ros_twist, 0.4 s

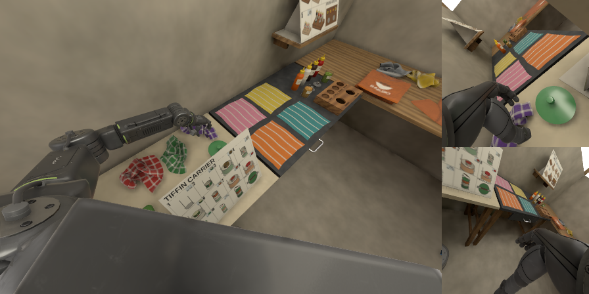R 60 -400 988, 0 0 -100, 100 0 0, 81, tips 13 -10 103, 18 89 104, 3 90 105, -11 90 102, -24 88 86. L 553 176 956, 0 0 -100, -81 59 0, 50, tips 13 -8 104, 20 -70 105, 6 -71 105, -8 -34 56, -18 -33 50. Base. Head 10 58. Camera 120 11 1539, 52 9 -85, 17 -98 0

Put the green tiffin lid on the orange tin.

right_twist: {linear: {x: 0.000, y: 0.000, z: 0.000}, angular: {x: 0.00, y: 0.00, z: 0.00}}
right_gripper: {position: 0.081}
right_thumb: {thumb_x: 0.000, thumb_y: 0.000, thumb_z: 0.000}
right_index: {index_x: 0.000, index_y: 0.000, index_z: 0.000}
right_middle: {middle_x: 0.000, middle_y: 0.000, middle_z: 0.000}
right_ring: {ring_x: 0.000, ring_y: 0.000, ring_z: 0.000}
right_little: {little_x: 0.000, little_y: 0.000, little_z: 0.000}
left_twist: {linear: {x: 0.001, y: -0.099, z: -0.103}, angular: {x: 0.00, y: 0.00, z: -0.02}}
left_gripper: {position: 0.050}
left_thumb: {thumb_x: 0.000, thumb_y: 0.000, thumb_z: 0.000}
left_index: {index_x: 0.000, index_y: 0.000, index_z: 0.000}
left_middle: {middle_x: 0.000, middle_y: 0.000, middle_z: 0.000}
left_ring: {ring_x: 0.000, ring_y: 0.000, ring_z: 0.000}
left_little: {little_x: 0.000, little_y: 0.000, little_z: 0.000}
cmd_vel: {linear: {x: 0.000, y: 0.000}, angular: {z: 0.000}}
head: {pan: 0.00, tilt: 0.00}
